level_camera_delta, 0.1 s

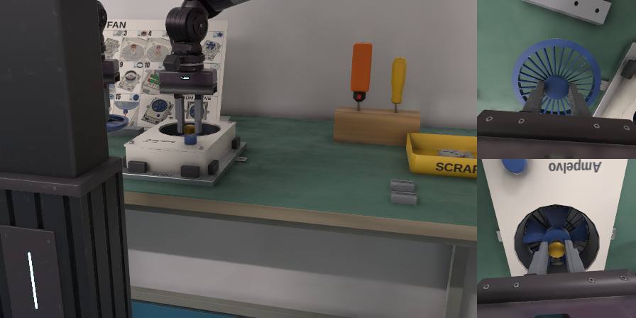R -102 272 1058, 0 100 0, -98 0 18, 25. L -314 260 1113, 0 100 0, 100 0 -7, 37. Base. Camera 337, 0 31 95, 100 0 0

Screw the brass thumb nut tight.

R500500500500500500512 L500500500500500500490 B500500500
